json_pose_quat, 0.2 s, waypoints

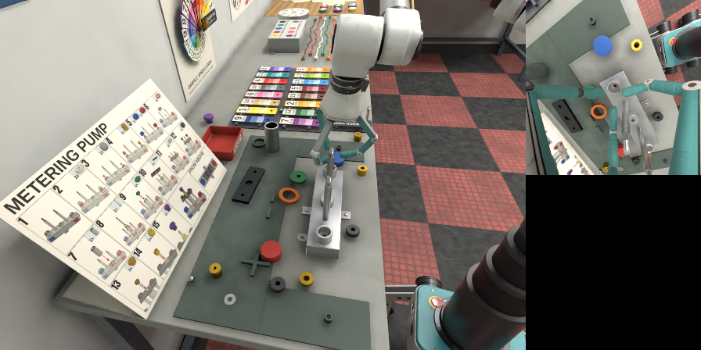R 463 -19 74, 9 -7 -99, -64 76 -11, 32, tips 0 -23 167, 20 11 167, -19 11 167. Base. Camera 374 560 550, 32 -68 -66, -93 -36 -7
{"arm": {"position": [0.463, -0.019, 0.074], "rotation": [0.029, -0.341, 0.938, -0.047], "gripper": 0.032, "thumb": [0.000, -0.023, 0.167], "index": [0.020, 0.011, 0.167], "middle": [-0.019, 0.011, 0.167]}, "base": [0.000, 0.000, 0.000]}

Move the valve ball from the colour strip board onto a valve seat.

{"arm": {"position": [0.463, -0.020, 0.075], "rotation": [0.028, -0.341, 0.939, -0.047], "gripper": 0.033, "thumb": [0.000, -0.022, 0.167], "index": [0.020, 0.012, 0.167]}}
